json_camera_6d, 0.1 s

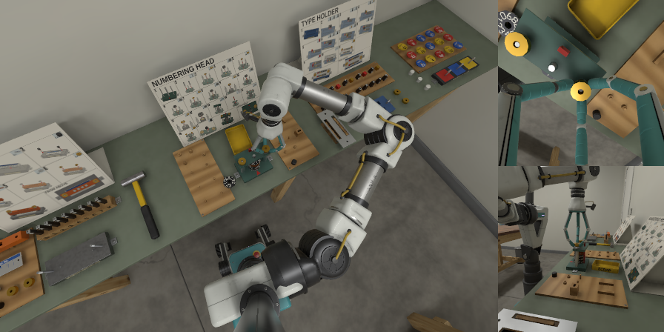R 65 -66 815, 0 36 93, 80 -56 21, 23, tips 0 -18 199, 16 9 199, -15 10 199. Camera 868, 0 -36 -93
{"arm": {"position": [0.065, -0.066, 0.815], "rotation": [-0.595, -0.750, 0.289, 0.803, -0.556, 0.213], "gripper": 0.023, "thumb": [0.000, -0.018, 0.199], "index": [0.016, 0.009, 0.199], "middle": [-0.015, 0.010, 0.199]}}

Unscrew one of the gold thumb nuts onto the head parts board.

{"arm": {"position": [0.065, -0.072, 0.802], "rotation": [-0.825, -0.527, 0.205, 0.566, -0.769, 0.297], "gripper": 0.008, "thumb": [0.000, -0.008, 0.196], "index": [0.003, 0.000, 0.194], "middle": [-0.002, 0.000, 0.194]}}
